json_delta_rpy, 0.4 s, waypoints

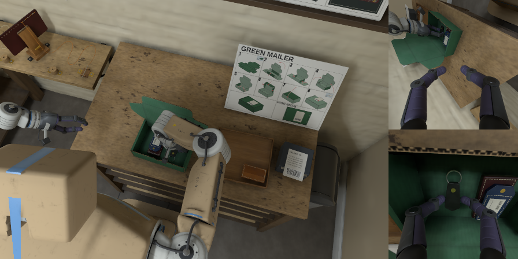R 412 -97 879, 14 -1 -99, 4 100 0, 30, tips 0 -25 146, 0 22 146. L 340 227 1061, 35 -66 -67, -31 59 -74, 28, tips 0 23 146, 0 -22 147. Base. Camera 21 -300 2073, 38 11 -92, 28 -96 0

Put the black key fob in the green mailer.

{"right": {"position": {"x": 0.1, "y": -0.6, "z": 0.4}, "rotation": {"roll": 0.1, "pitch": 0.0, "yaw": 0.0}, "grip": 0.32, "thumb": {"thumb_x": 0.0, "thumb_y": -5.3, "thumb_z": 1.0}, "index": {"index_x": 0.0, "index_y": 4.5, "index_z": 0.0}}, "left": {"position": {"x": -0.1, "y": -0.1, "z": 0.1}, "rotation": {"roll": 0.1, "pitch": 0.0, "yaw": 0.0}, "thumb": {"thumb_x": 0.0, "thumb_y": 0.2, "thumb_z": 0.0}, "index": {"index_x": 0.0, "index_y": 0.3, "index_z": 0.0}}, "base": {"forward": 0.2, "left": -0.2, "turn_left": 0.0}}
